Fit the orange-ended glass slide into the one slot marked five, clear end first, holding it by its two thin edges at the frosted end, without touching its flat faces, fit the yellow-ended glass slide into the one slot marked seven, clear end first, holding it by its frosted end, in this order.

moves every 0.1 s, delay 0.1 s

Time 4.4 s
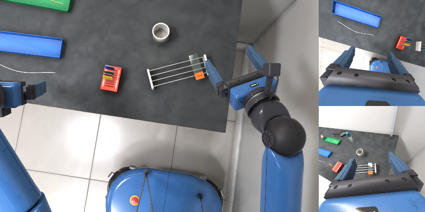C584 R541671298471554579595503532094e558650172 L418677283501595531600500496094e445648196

hold
R500502500 L500502500
R500509500e500509500 L500509500e500509500
R500517500e500518500 L500517500e500518500
R500524500e500522499 L500523500e500522499
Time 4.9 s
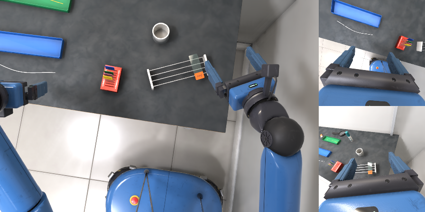C584 R541675298471554579595503532094e558654172 L418681283501595531600500496094e445652195

R500524500e500521499 L500524500e501521499
R500523500e500521499 L500523500e500521499
R500521499e500521500 L500521500e500521500
R500517499e500521500 L500517500e500521501
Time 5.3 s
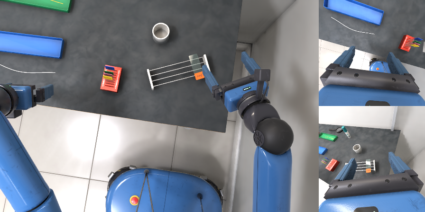C584 R541684298471554579595503532094e558661172 L418691283501595530600500496094e445659195

R500510500e500517501 L500510499e499517502
hold
hold
hold
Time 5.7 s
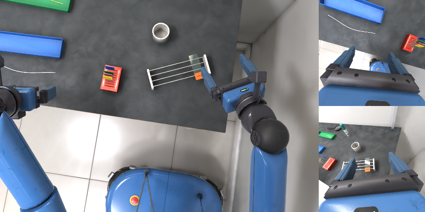C584 R541688298471554579595503532094e558667173 L418694283501595531600500496094e445666196

hold
hold
R499500499502495493460
R497501498504490485460
R496501497505487479460
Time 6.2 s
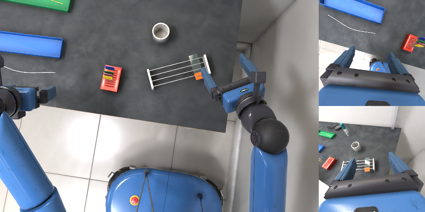C584 R541688298471554579594499535094e558667173 L418694283501595531600500496094e445666195

R494502496506484476500
R493502496506482474460
R494503495506481473465
R494504495506481473500
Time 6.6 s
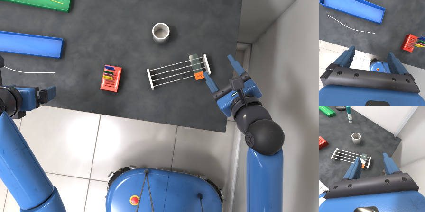C584 R538689297473558577576464554056e558667172 L418694283501595531600500496094e445666195

R494505495506480474500
R494504495506480474500
R494504494506480474500
R495505494506479473500
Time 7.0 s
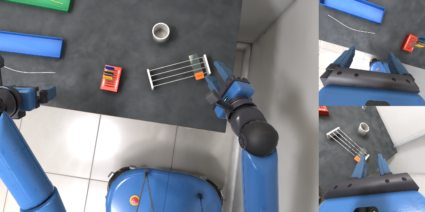C584 R536691294475561575536434566035e558667172 L418694283501595531600500496094e445666195

R496505494506479474500
R496505494506479474500
R496506495506478474500
R497506495505478475500
